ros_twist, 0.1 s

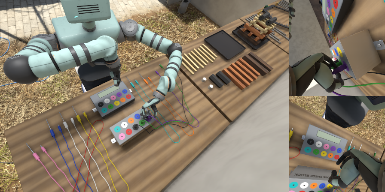R 461 12 1002, 79 -13 -59, -51 39 -77, 11, tips 14 23 91, 15 56 92, 5 37 63. L 663 92 934, 81 -29 -51, 37 93 7, 5, tips 13 -26 89, 15 -51 91, 5 -38 53. Base. Camera 794 -104 1584, -35 32 -88, 46 88 14

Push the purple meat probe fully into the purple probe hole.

right_twist: {linear: {x: 0.048, y: -0.157, z: -0.094}, angular: {x: 0.19, y: 0.83, z: -0.82}}
right_gripper: {position: 0.010}
right_thumb: {thumb_x: 0.000, thumb_y: 0.000, thumb_z: 0.000}
right_index: {index_x: 0.000, index_y: 0.000, index_z: 0.000}
right_middle: {middle_x: 0.000, middle_y: 0.000, middle_z: 0.000}
left_twist: {linear: {x: -0.014, y: 0.001, z: 0.013}, angular: {x: 0.00, y: 0.00, z: 0.00}}
left_gripper: {position: 0.010}
left_thumb: {thumb_x: 0.000, thumb_y: 0.000, thumb_z: 0.000}
left_index: {index_x: 0.000, index_y: 0.000, index_z: 0.000}
left_middle: {middle_x: 0.000, middle_y: 0.000, middle_z: 0.000}
cmd_vel: {linear: {x: 0.000, y: 0.000}, angular: {z: 0.00}}
